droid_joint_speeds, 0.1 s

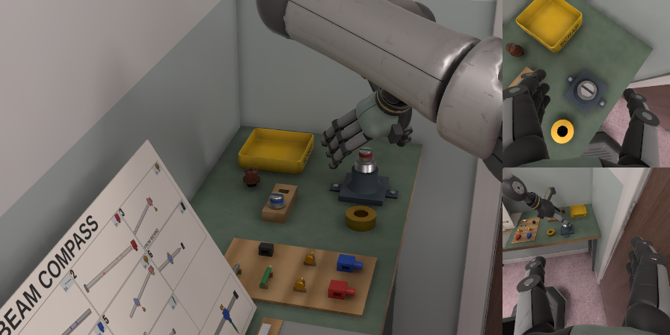R joints -5 55 43 137 -80 8 173, 464 -298 296, 65 58 -50, 68 -74 2, 126, tips 0 -75 145, 23 74 147, 0 74 147, -23 74 147. L joints 102 21 -116 99 -54 -26 -113, 650 56 100, 57 -7 -82, -14 -99 -1, 118, tips 0 70 145, 23 -68 147, 0 -66 147, -23 -67 147. Torso joints 705. Base. Camera -457 796 778, 80 -37 -48, -43 -90 -2

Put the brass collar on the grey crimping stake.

[0.01, 0.01, -0.01, 0.00, 0.00, 0.00, 0.00, 0.00, 0.000, 0.000, 0.000, 0.000, 0.000, 0.000, 0.000, 0.000, 0.000, 0.000, 0.000, 0.000, -0.02, 0.12, 0.24, -0.03, -0.33, 0.39, 1.47, 0.21, 0.000, -0.023, 0.000, 0.000, 0.033, 0.000, 0.000, 0.034, -0.002, 0.000, 0.035, 0.001, -0.002, 0.000, 0.000, 0.00]
